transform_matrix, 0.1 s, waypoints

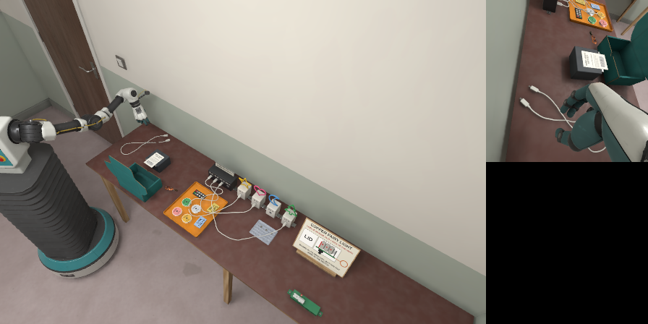R 492 -600 180, 32 -5 -95, -86 -43 -27, 26, tips 15 26 124, 24 67 125, 6 68 125, -10 40 66, -21 40 59. Base. Camera -1105 -1210 1617, 65 -3 -76, 0 -100 4
matrix: 0.393 -0.861 0.323 0.492 -0.902 -0.429 -0.048 -0.600 0.180 -0.272 -0.945 0.180; gripper: 0.026; thumb: 0.015 0.026 0.124; index: 0.024 0.067 0.125; middle: 0.006 0.068 0.125; ring: -0.010 0.040 0.066; little: -0.021 0.040 0.059
base: 0.000 0.000 0.000

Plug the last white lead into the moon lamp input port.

matrix: 0.391 -0.860 0.327 0.491 -0.903 -0.428 -0.046 -0.601 0.179 -0.277 -0.944 0.180; gripper: 0.027; index: 0.023 0.067 0.125; middle: 0.006 0.067 0.125
base: 0.020 0.024 -0.012
